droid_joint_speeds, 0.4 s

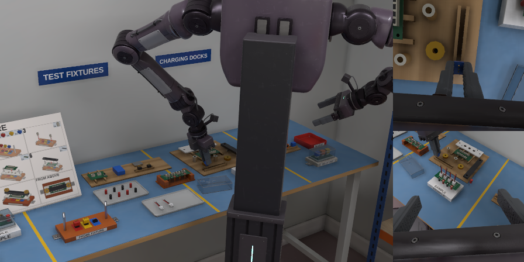R joints 1 82 -43 120 -20 21 -158, 348 -154 280, 21 83 -52, 97 -10 22, 110. L joints 29 62 -88 98 -19 -22 -120, 339 245 49, 24 -21 -95, -67 -75 0, 13. Torso joints 931. Base. Camera -1461 -111 922, 90 20 -38, 23 -97 2

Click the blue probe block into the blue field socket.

[0.00, 0.00, 0.00, 0.00, 0.00, 0.00, 0.00, 0.00, -0.17, 0.41, 0.14, 0.67, 0.09, -0.54, 0.90, 0.94, 0.000, 0.000, 0.000, 0.000]
